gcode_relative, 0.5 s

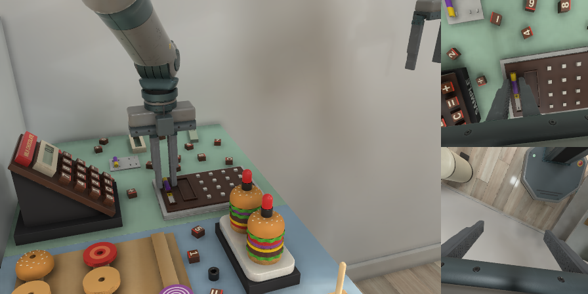R 317 -307 198, 0 0 -100, 0 100 0, 128. L 412 473 33, 0 0 -100, -31 -95 0, 19. Base. Camera -257 807 460, 74 -52 -43, -58 -81 0

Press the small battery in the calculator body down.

T2 G91 G1 X0.1 Y-1.9 Z10.0
